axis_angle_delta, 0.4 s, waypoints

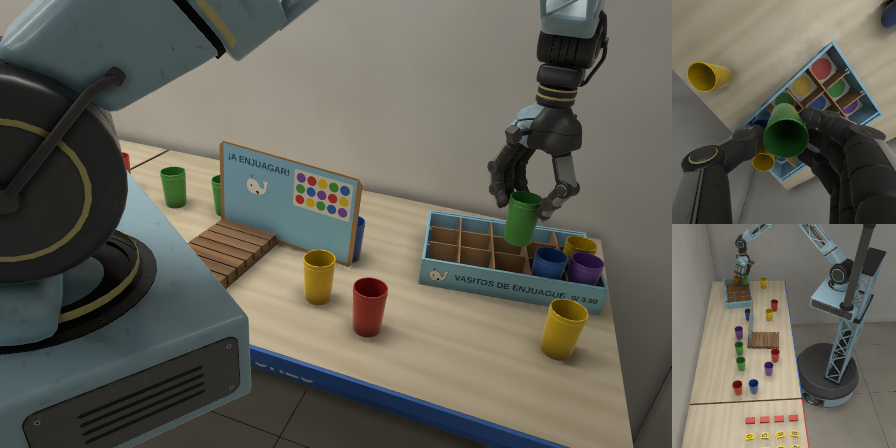R 820 70 196, 0 0 -100, 6 100 0, 52, tips 0 -36 176, 30 31 177, 0 39 179, -30 31 177. Base. Camera 47 -386 584, 53 70 -49, 82 -58 5

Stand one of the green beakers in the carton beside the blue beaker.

position: 0.2 -0.3 -5.5; rotation: 0.73 -0.14 -0.67 1.5; gripper: 3.8; thumb: 0.0 0.6 -0.1; index: 0.0 0.1 0.0; middle: 0.0 -1.0 -0.2; ring: 0.0 0.1 0.0
base: 0.0 0.0 0.0
